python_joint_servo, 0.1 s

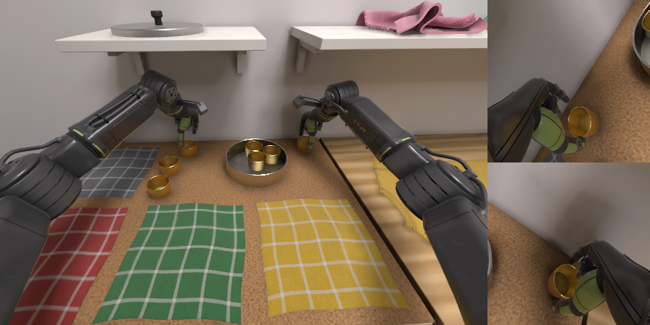R joints 82 27 -59 49 -122 69 -162, 715 -254 841, 0 5 -100, 100 1 0, 48, tips 15 4 124, 15 90 125, 6 44 74, -10 40 66, -22 39 59. L joints 88 19 -70 55 60 -70 10, 703 149 872, 7 17 -98, -94 35 -1, 45, tips 15 -6 124, 15 -88 125, 6 -44 74, -10 -40 66, -21 -39 60. Torso joints 240. Base. Head -3 38. Camera 110 -5 1221, 79 -4 -62, -5 -100 0
right.servo_j([1.436, 0.464, -1.036, 0.848, -2.127, 1.202, -2.834])
right.gripper.move(0.048)
right.move_thumb(0.015, 0.004, 0.124)
right.move_index(0.015, 0.090, 0.125)
right.move_middle(0.006, 0.044, 0.074)
right.move_ring(-0.010, 0.040, 0.066)
right.move_little(-0.022, 0.039, 0.059)
left.servo_j([1.541, 0.338, -1.215, 0.955, 1.043, -1.224, 0.177])
left.gripper.move(0.045)
left.move_thumb(0.015, -0.006, 0.124)
left.move_index(0.015, -0.088, 0.125)
left.move_middle(0.006, -0.044, 0.074)
left.move_ring(-0.010, -0.040, 0.066)
left.move_little(-0.021, -0.039, 0.060)
torso.move(0.240)
base.move(0.000, 0.000, 0.000)
head.move(-0.052, 0.663)

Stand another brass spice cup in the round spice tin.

right.move_thumb(0.015, 0.003, 0.124)
right.move_index(0.015, 0.091, 0.125)
right.move_ring(-0.010, 0.041, 0.065)
right.move_little(-0.021, 0.039, 0.059)
left.servo_j([1.536, 0.351, -1.211, 0.958, 1.045, -1.220, 0.166])
left.move_thumb(0.016, -0.006, 0.124)
left.move_index(0.015, -0.087, 0.125)
left.move_middle(0.006, -0.043, 0.074)
left.move_ring(-0.010, -0.041, 0.066)
